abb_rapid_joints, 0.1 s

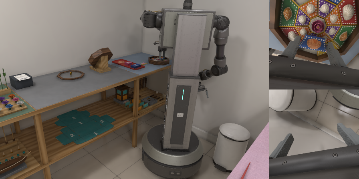R joints 1 13 -24 69 -45 -87 74, 259 -278 534, -29 -31 -90, 8 93 -35, 110. L joints 90 7 -120 78 -61 5 39, 556 99 843, 0 0 -100, 83 -56 0, 65. Torso joints 768. Base. Camera -1609 326 1423, 91 2 -40, 3 -100 3
T_ROB_R: MoveAbsJ [1.1,13.1,-24.3,69.0,-44.8,-87.1,74.1], vmax, fine, tool0;
T_ROB_R: g_MoveTo 110.0;
T_ROB_L: MoveAbsJ [89.9,6.8,-119.6,78.4,-61.0,5.4,39.0], vmax, fine, tool0;
T_ROB_L: g_MoveTo 64.8;
Set_torso [767.8];
Set_base [0.0,0.0,0.0];

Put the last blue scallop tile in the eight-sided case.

T_ROB_R: MoveAbsJ [1.1,13.1,-24.2,69.1,-44.8,-87.2,74.1], vmax, fine, tool0;
T_ROB_L: MoveAbsJ [90.2,5.1,-119.7,82.2,-60.4,3.9,37.5], vmax, fine, tool0;
T_ROB_L: g_MoveTo 58.9;
